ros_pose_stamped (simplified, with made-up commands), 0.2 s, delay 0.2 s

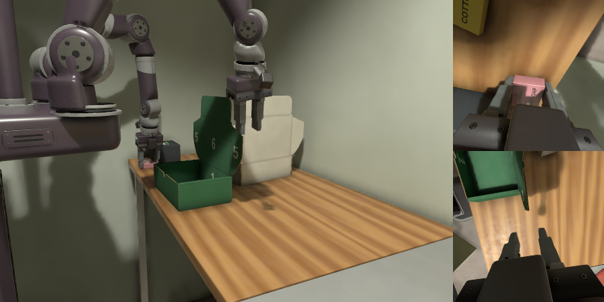R 401 -278 228, 17 21 -96, 98 -13 14, 35. L 375 304 21, 1 20 -98, -99 10 1, 51. Base. Camera -81 -868 323, 57 80 -20, 82 -58 1
right_pose: {position: {x: 0.4007, y: -0.2784, z: 0.2280}, orientation: {x: -0.740, y: -0.659, z: -0.132, w: 0.021}}
right_gripper: {position: 0.0348}
left_pose: {position: {x: 0.3751, y: 0.3042, z: 0.0209}, orientation: {x: -0.667, y: 0.738, z: 0.071, w: 0.073}}
left_gripper: {position: 0.0506}
base: {forward: 0.0000, left: 0.0000, turn_left: 0.000}

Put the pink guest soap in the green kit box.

right_pose: {position: {x: 0.4004, y: -0.2785, z: 0.2282}, orientation: {x: -0.740, y: -0.659, z: -0.133, w: 0.021}}
left_pose: {position: {x: 0.3764, y: 0.2402, z: 0.0881}, orientation: {x: -0.666, y: 0.739, z: 0.066, w: 0.078}}
left_gripper: {position: 0.0489}
base: {forward: 0.0000, left: -0.0002, turn_left: 0.000}
